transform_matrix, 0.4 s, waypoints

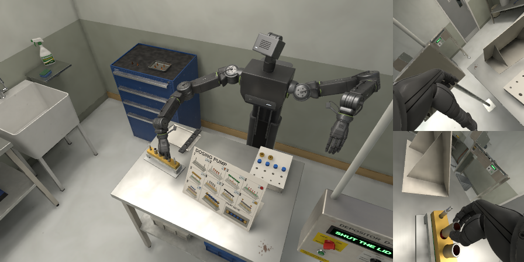R 625 -362 1023, -1 0 -100, 79 61 -1, 15, tips 13 25 104, 20 54 105, 5 52 104, -8 36 47, -18 35 43. L 392 412 1303, 0 0 -100, -100 0 0, 81, tips 13 10 103, 18 -89 104, 3 -90 105, -11 -90 102, -24 -88 86. Base. Camera 1322 306 2197, -58 -38 -72, -50 87 -5
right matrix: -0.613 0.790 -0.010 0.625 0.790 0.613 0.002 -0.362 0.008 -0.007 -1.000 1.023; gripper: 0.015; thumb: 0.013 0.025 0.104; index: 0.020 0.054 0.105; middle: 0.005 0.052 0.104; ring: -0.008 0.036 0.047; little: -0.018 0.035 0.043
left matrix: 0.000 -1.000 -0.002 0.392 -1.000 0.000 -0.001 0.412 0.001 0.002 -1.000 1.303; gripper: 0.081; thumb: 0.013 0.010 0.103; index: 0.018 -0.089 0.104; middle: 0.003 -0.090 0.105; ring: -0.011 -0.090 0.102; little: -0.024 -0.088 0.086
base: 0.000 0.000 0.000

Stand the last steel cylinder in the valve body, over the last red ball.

right matrix: -0.619 0.785 -0.011 0.624 0.785 0.619 0.003 -0.364 0.009 -0.007 -1.000 1.021; gripper: 0.001; thumb: 0.014 0.038 0.100; index: 0.019 0.047 0.103; middle: 0.005 0.045 0.101; ring: -0.008 0.035 0.047
left matrix: 0.000 -1.000 -0.001 0.391 -1.000 0.000 -0.001 0.413 0.001 0.001 -1.000 1.303
base: 0.000 -0.001 0.000
